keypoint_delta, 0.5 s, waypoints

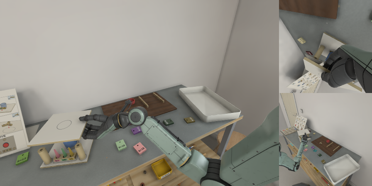R -275 355 445, -94 -33 10, -33 94 -2, 6, tips 20 56 146, 27 80 149, 5 82 149, -16 82 145. Base. Camera 500, -2 46 89, 100 5 0

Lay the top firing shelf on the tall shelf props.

R496512498500504499503492499t505530482i500481494m500490497r500497499
